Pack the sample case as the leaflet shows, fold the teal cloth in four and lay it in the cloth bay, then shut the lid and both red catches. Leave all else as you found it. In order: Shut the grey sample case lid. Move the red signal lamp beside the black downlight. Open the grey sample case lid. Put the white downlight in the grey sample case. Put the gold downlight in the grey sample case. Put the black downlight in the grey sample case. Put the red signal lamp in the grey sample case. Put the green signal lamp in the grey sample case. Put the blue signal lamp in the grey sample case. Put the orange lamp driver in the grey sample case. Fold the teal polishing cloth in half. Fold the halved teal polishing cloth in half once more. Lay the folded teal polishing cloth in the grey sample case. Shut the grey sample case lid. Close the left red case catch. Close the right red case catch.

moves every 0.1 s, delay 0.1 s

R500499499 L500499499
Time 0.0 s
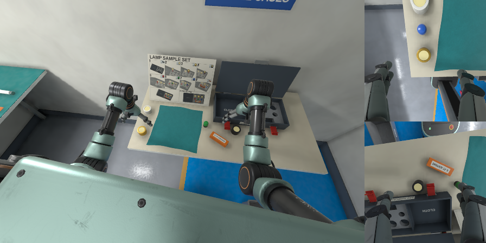C559 R573658346500600500402500520126t500425646i512574647m488574647e560617269 L440667351500600500598500480126t500575645i512426647m488426647e424623275 E512559

E490500
E464499
E432497
E406496
E397495
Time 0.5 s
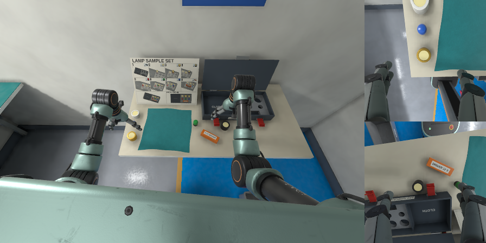C559 R553658356500600500400500503126t500425646i512574647m488574647e553617278 L421667339500600500600500497126t500575645i512426647m488426647e418623261 E502558

E409496
E439497
R501499499
hold
hold
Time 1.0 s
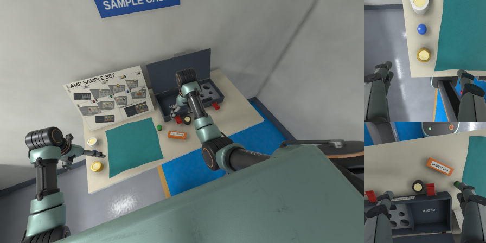C557 R504658366500600500406500466126t500425646i512574647m488574647e533618294 L388667302500600500594500534126t500575645i512426647m488426647e414624228 E480557

hold
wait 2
R510502499501507500500t500503500i500497500m500497500 L506501498501507500500t500497500i500504500m500504500
R520506498502515500500t500512500i500489500m500489500 L511503496501515501500t500488500i500512500m500512500
R525507498503518500500i500488500m500488500 L514503495501518501500t500488500i500512500m500512500
R524506497503518500500t500510499i500489499m500489499 L513502496502518501500t500489500i500511500m500511500
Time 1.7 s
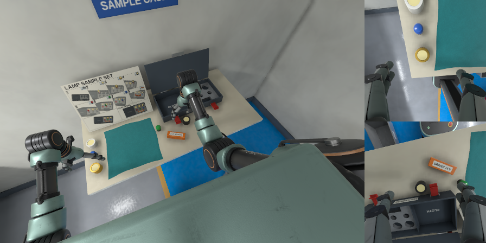C557 R507659366500600501403501475124t500429646i512570647m488570647e536619293 L390668301500600501597500525123t500571646i512431647m488431647e416625226 E480557

R524506497503518500500t500507499i500490499m500490499 L513503496502517501500t500493500i500511500m500511500
R522505497503518501500t500506500i500489500m500489500 L512503495501517501500t500494500i500511500m500511500
R523504496503518501500t500506500i500488500m500488500 L512503495501518501500t500495500i500511500m500511500
R523504496503518500500t500506500i500487500m500487500 L512502495501518501500t500494500i500511500m500511500
R522503495503517500500t500507500i500488500m500488500 L512502495501517501500t500493500i500511500m500511500
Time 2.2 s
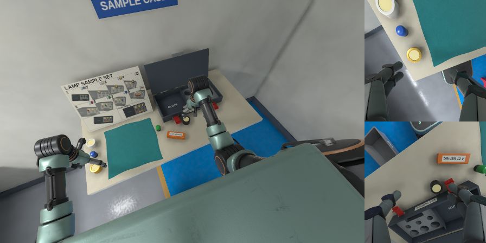C557 R519663365501600506400500509092t500442646i512552647m488552647e546624289 L396670299499600503600502492092t500557646i512448647m488448647e421627222 E480557

R522502495504517501500t500508500i500488500m500488500 L511501495502517502500t500492500i500511500m500511500
R522502494504518501500t500509500i500488500m500488500 L512501495502518502500t500491500i500511500m500511500
R522501493504518501500t500509500i500489500m500489500 L512501494501518501500t500491500i500505500m500505500
R521500493503517501500t500509500i500495500m500495500 L511501494501517502500t500491500i500504500m500504500
R521500493503517501500t500509500i500496500m500496500 L511501495501517502500t500491500
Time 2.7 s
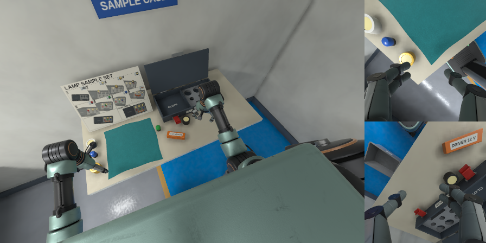C557 R531664363503599513409497541064t500454646i512534647m488534647e556626283 L402671297498600506592505460066t500546646i512463647m488463647e427629218 E480557

R519499492504517502500t500511500 L511500495501517502500t500502500i500503500m500503500
R519498491504518502500t500503500i500497500m500497500 L511500494501517502500t500493499i500509499m500509499
R518497491504517502500t500513498i500487498m500487498 L511500493501517502500t500497500i500501500m500501500
R518497491504517502500t500505500i500499500m500499500 L510500493501517502500t500489498i500506499m500506499
R517497489504517503500t500514497i500492498m500492498 L510499494501518502500t500498500i500496500m500496500
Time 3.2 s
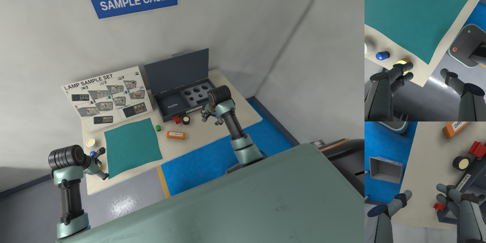C557 R541664359504598518426491567046t500465645i512529646m488529646e568627278 L407672294496599509574509434052t500538646i512469647m488469647e434630214 E480557

R516496489504517503500t500499501i500505501m500505501 L510499494501517502500
R515494488504517503500 L509498493501517502500
R513494487504517504500 L509498493501517503500
R511493486504517504500 L509498493501517503500
R511493485504517505500 L508498493501516503500
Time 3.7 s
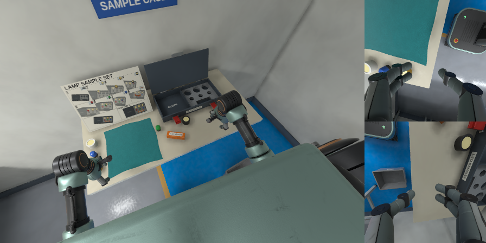C557 R549662354505597524452481586042t500470646i512529647m488529647e581625271 L413671291495599513548513413053t500535646i512465646m488465646e440630210 E480557

R510492484503517505500i500501500m500501500 L505498496501510502500
R508492483503517506500
R505492482503516506500
R504491481502516506500
R502491480501516507500
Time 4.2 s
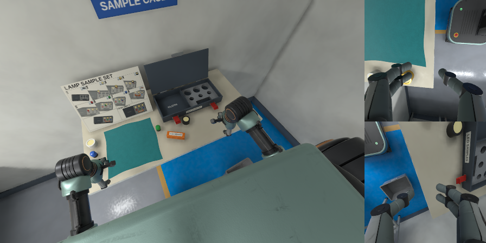C557 R554658345504596529483472595043t500469646i512530647m488530647e595620265 L415671290495599514534515407053t500536646i512465646m488465646e443630208 E480557

R501492480501514507500
R500494486501509504500
hold
hold
hold
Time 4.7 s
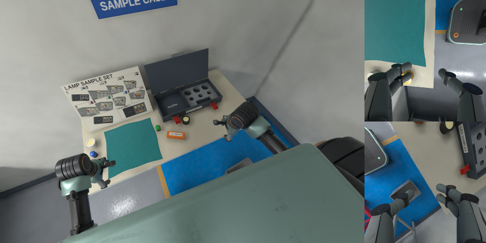C557 R554655338502595530504470595043t500469646i512530647m488530647e604614262 L415671290495599514534515407053t500536646i512465646m488465646e443630208 E480557

hold
hold
R500498498 L500499497
hold
L500499498
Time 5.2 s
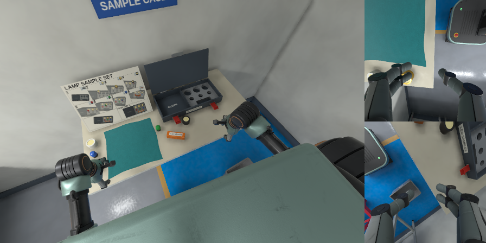C557 R554655338502595530504470595043t500469646i512530647m488530647e604614262 L415671290495599514534515407053t500536646i512465646m488465646e443630208 E480557

hold
hold
B502498504
B509493514
B518485529
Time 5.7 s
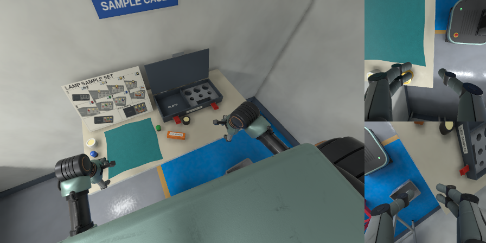C557 R554655338502595530504470595043t500469646i512530647m488530647e604614261 L415671290495599514534515407053t500536646i512465646m488465646e443630208 E480557

R501501502 B528478545
B535473556
B542469565
B545467570
B546466573
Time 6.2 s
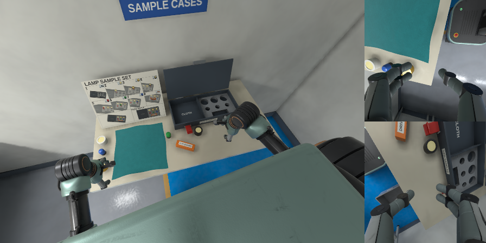C557 R554655338502595530504470595043t500469646i512530647m488530647e603614256 L414671290494599514534516407053t500536646i512465646m488465646e441630207 E480557

B543468569
B540470565
B533475554
B526480543
B517487529
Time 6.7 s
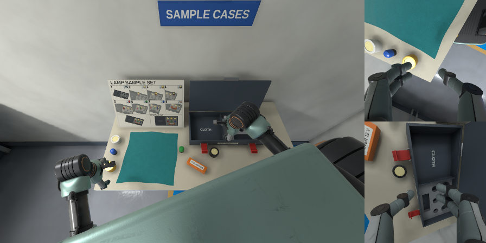C558 R554655337502596529504471595044t500469646i512530647m488530647e603614257 L414671289494599514534515407053t500536646i512465646m488465646e441630205 E480557

B507495513
hold
hold
hold
hold
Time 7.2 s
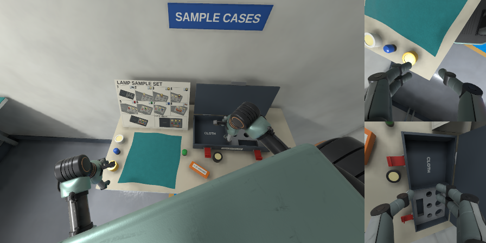C557 R554654338502595530504470595044t500469646i512530647m488530647e605614262 L415671289495599515534516407053t500536646i512465646m488465646e443630208 E480557

hold
hold
hold
hold
hold
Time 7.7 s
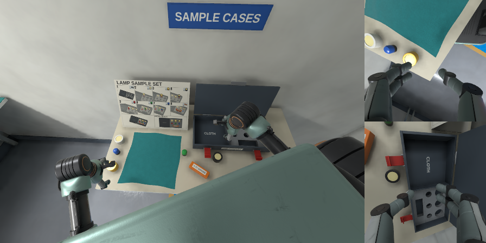C557 R554655338502596530504470595044t500469646i512530647m488530647e604614261 L415671289495599514534515407053t500536646i512465646m488465646e443630207 E480557

hold
hold
hold
hold
R505495515501500498500
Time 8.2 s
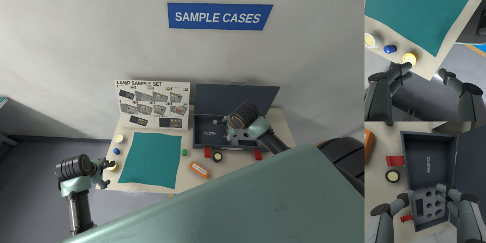C557 R554655338502595530504470595044t500469646i512530647m488530647e604614261 L415671289495599514534515407053t500536646i512465646m488465646e443630207 E480557

R510490531502501495500
R513486541502501494500
R514484543501501493500
R514480543501501494500
R513477540501502495500
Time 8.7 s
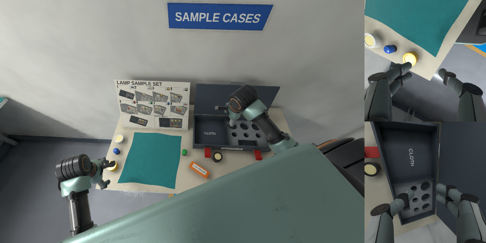C557 R560649356511594531503468595044t500469646i512530647m488530647e599615274 L415671289495599514534515407053t500536646i512465646m488465646e443630207 E480557

R514473539501502495500
R513471538500502495500
R512469536499501496500
R512466535499501497500
R512465533499502498500
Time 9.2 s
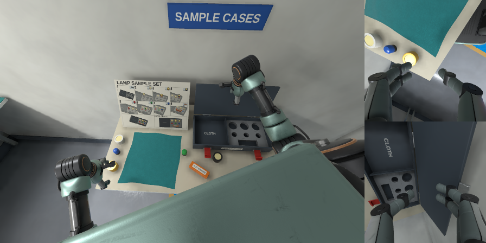C557 R568634378519593530503469595044t500469646i512530647m488530647e591612294 L415671289495599514534515407053t500536646i512465646m488465646e443630207 E480557

R512467533499502499500
R512476537
R511489537500500499500
R507496524
R502498509
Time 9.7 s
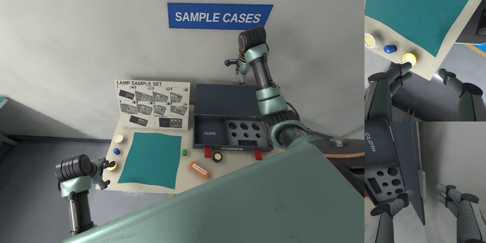C557 R574623397521594528504471596044t500469646i512530647m488530647e583603311 L415671289495599514534515407053t500536646i512465646m488465646e443630207 E480557

hold
R500499498
hold
R500499499
hold
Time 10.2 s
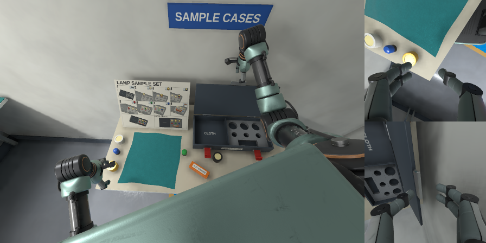C557 R574622398521594528504470595044t500469646i512530647m488530647e581603313 L415671289495599514534515407053t500536646i512465646m488465646e443630207 E480557

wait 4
R500498498
hold
hold
R499499498
hold
R499503497t500509500i500491500m500491500
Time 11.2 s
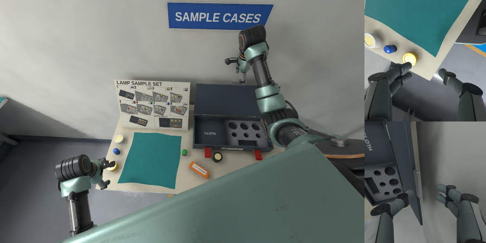C557 R574622398521594528504470595044t500469646i512530647m488530647e582603313 L415671289495599514534515407053t500536646i512465646m488465646e443630207 E480557

R499510496t500504499i500497499m500497499
R499516495t500515495i500489497m500489497
R499518495t500505500i500495500m500495500
R499518495i500497501m500497501
R500516495t500500502i500498501m500498501
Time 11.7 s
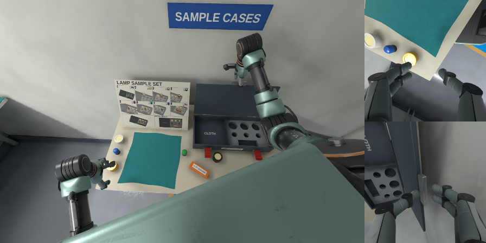C557 R574630397521594528504470595023t500480644i512521646m488521646e582605310 L415671289495599514534515407053t500536646i512465646m488465646e443630207 E480557

R500510493t500503499i500497499m500497499
R499502489501500500500t500517493i500486495m500486495
R499496482503500500500t500504499i500497499m500497499
R499494474505500500500t500511496i500491498m500490497
R499495466506500500500t500493504i500504503m500503502
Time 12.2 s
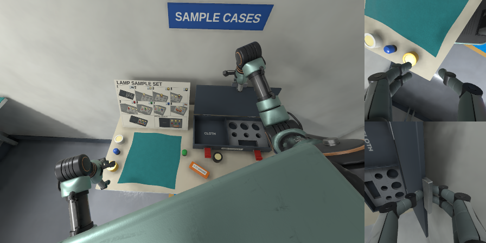C557 R574633391521593531504467594011t500487643i512514644m488516645e586608304 L415671289495599514534515407053t500536646i512465646m488465646e443630207 E480557

R499497459507500499500t500492503i500505502m500503502
R499500455508500499500t500490504i500506503
R498504452509500500500t500495501i500503501m500502501
R498509451509500500500t500499500i500501500m500500501
R498513451509500500500t500502499i500499499m500499500
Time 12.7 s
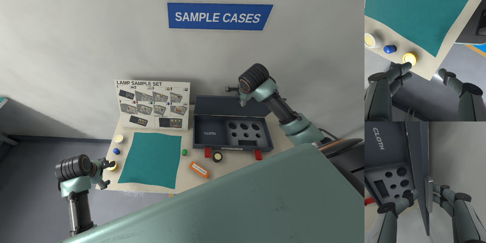C557 R573633369522587545503453588023t500479646i512519647m488519647e606605286 L415671289495599514534515407053t500536646i512465646m488465646e443630207 E480557

R497517454508500500500
R497522455508500500500
R497526458509500500500
R497529461509500500500
R498533463509500500500
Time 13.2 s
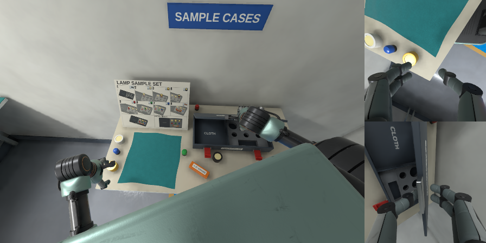C557 R572645346522578559503439579021t500480646i512518646m488518647e621596265 L415671289495599514534515407053t500536646i512465646m488465646e443630207 E480557

R499535466509500500500t500502500
R499536470509500499500
R499538475509500499500
R499539480508500499500
R499539485508500499500t500502499
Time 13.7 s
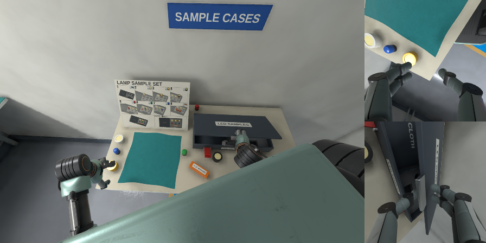C557 R571665331523567570503427569021t500480646i512518646m488518647e602608227 L415671290495599514534515407053t500536646i512465646m488465646e443630208 E480557

R499537488507500500500
R499533492507500500500
R500527495506500500500t500502499
R500522497504500500500
R500514498502500500500
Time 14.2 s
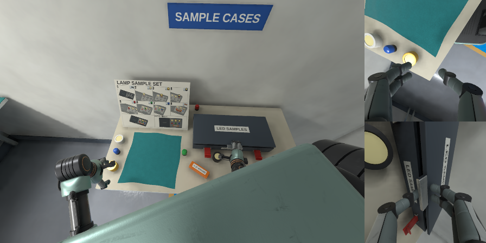C557 R571683327524558578503420559020t500481646i512518646m488518647e586611216 L415671290495599514534515407053t500536646i512465646m488465646e443630208 E480557

R500505499
R500501499t500500501
Rt500499501
hold
Rt500499500
hold
R500500501
Ri500498501
hold
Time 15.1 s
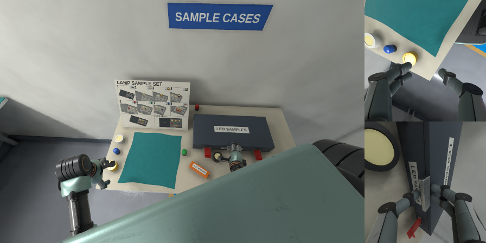C557 R571685327524557578503419558020t500481646i512519646m488518647e584613217 L415671290495599514534515407053t500536646i512465646m488465646e443630208 E480557

hold
R500499492t500492500i500508500m500508500
R500498483t500488500i500514500m500512500
R499493476i500515499
R498486476i500507499
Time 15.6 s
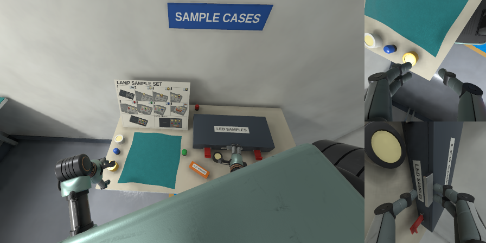C557 R571685322524557578503419559036t500473646i512527647m488525647e583611214 L415671289495599514534515407053t500536646i512465646m488465646e443630208 E480557

R494478494500501502500
R489472517498503505500i500498500
R484470533497504507500
R481472538496505508500
R480477542495507512500
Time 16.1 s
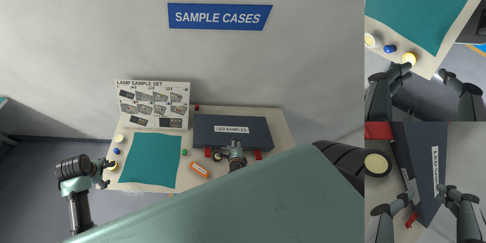C557 R565672327522561576512421561044t500469646i512530647m488530647e583610212 L415671290495599514534515407053t500536646i512465646m488465646e443630208 E480557

R478483544493509516500
R477489545492511517500
R477493546492511518500
R477496547492511518500
R478497546492511517500
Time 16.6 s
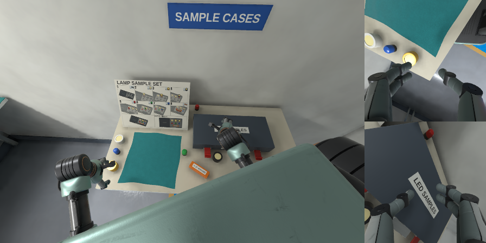C557 R553666350515576563544438565044t500469646i512530647m488530647e579624238 L415671290495599514534515407053t500536646i512465646m488465646e443630208 E480557

R478497546492511517500
R478497545493510517500
R478496546493510518500
R478497545492511518500
R478500545492511518500
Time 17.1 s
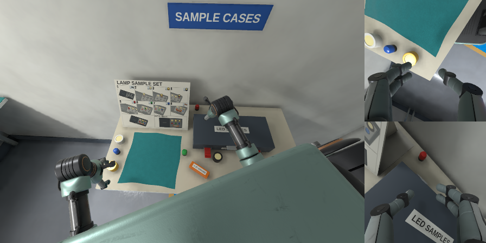C557 R541665375500587549572466560044t500469646i512530647m488530647e572628271 L415671289495599514534515407053t500536646i512465646m488465646e443630207 E480557

R478505545493511518500
R480513542494509514500
R480519540495507511500
R482524534497505509500
R485527529498504507500
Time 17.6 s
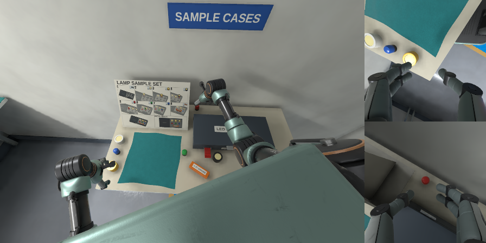C557 R529672398483590539587495549044t500469646i512530647m488530647e561620296 L415671289495599514534515407053t500536646i512465646m488465646e443630207 E480557

R490521519499502504500
R496509507
R500501499501500500500
R501499498
hold
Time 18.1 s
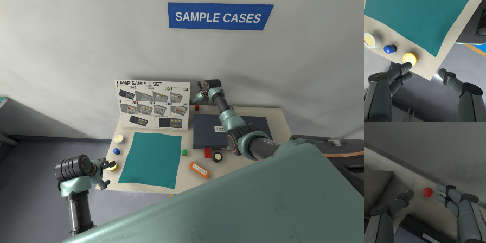C557 R525679405480590538589500547044t500469646i512530647m488530647e555615305 L415671289495599514534515407053t500536646i512465646m488465646e443630207 E480557

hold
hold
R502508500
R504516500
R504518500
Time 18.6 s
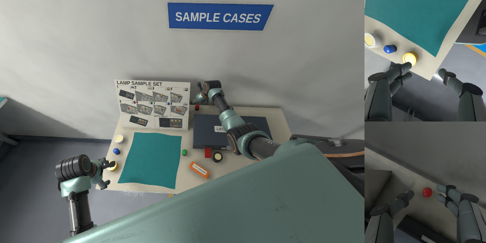C557 R526682405480590538588500547044t500469646i512530647m488530647e555615306 L415671289495599514534515407053t500536646i512465646m488465646e443630207 E480557

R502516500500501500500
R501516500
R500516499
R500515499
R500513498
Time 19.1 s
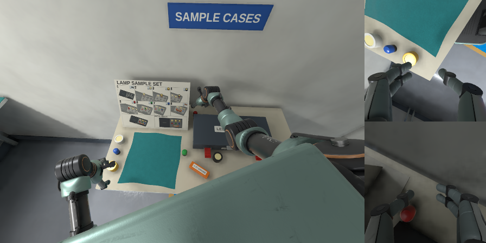C557 R527691406480590538589500546044t500469646i512530647m488530647e553612309 L415671289495599514534515407053t500536646i512465646m488465646e443630207 E480557

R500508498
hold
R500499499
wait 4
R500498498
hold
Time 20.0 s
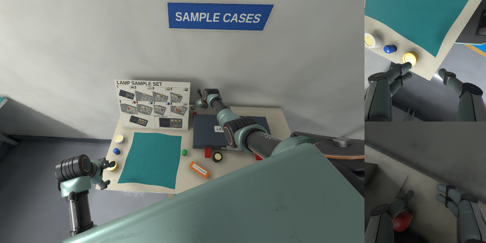C557 R527694406480590538589500546044t500469646i512530647m488530647e552611311 L415671289495599514534515407053t500536646i512465646m488465646e443630207 E480557

hold
hold
R500485499
R500471499
R501463499500499500500
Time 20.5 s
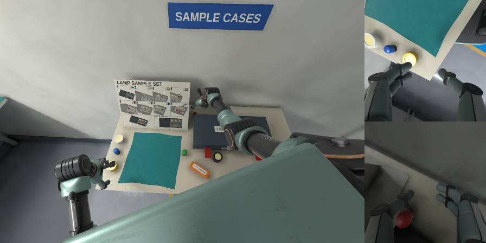C557 R527690405480590539589500546044t500469646i512530647m488530647e553612309 L415671289495599514534515407053t500536646i512465646m488465646e443630207 E480557

R501463499
R500476499
R500490499
R500498499
hold
